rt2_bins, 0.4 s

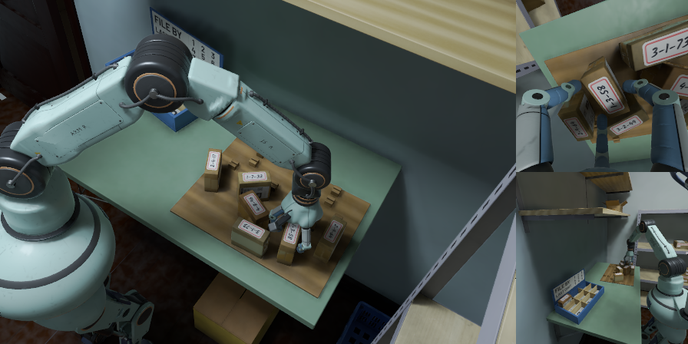R 281 -505 102, 0 -1 -100, 72 70 0, 69, tips 0 -43 147, 37 21 146, -36 21 146. Base. Camera -302 -671 1047, 57 28 -78, 53 -85 8

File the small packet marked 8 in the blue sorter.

0 128 128 122 128 128 128 131 128 128 128 128 128 128 128 128 128 128 128 128
